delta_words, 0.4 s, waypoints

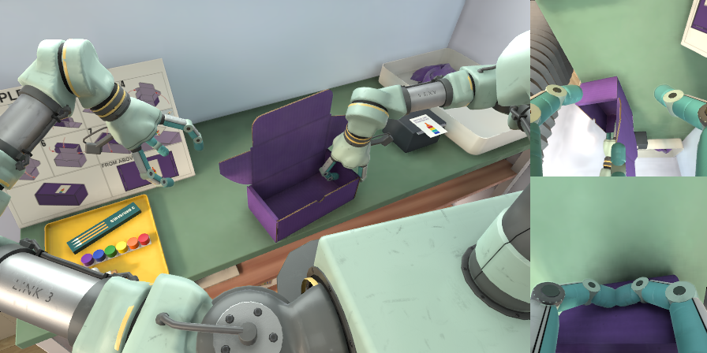R 194 633 605, -6 98 17, -21 15 -97, 5, tips 0 -9 130, 7 -1 130, -12 11 132. L -174 463 488, 45 88 13, -67 24 70, 85, tips 0 50 147, 44 -25 146, -44 -26 147. Base. Camera 665, 0 73 69, 100 0 0

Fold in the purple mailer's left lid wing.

R right 5 away 10 cw 9 close 5t500511493i484495487m517485484 L right 0 close 1t500500500i499501500m500500500 B500500500
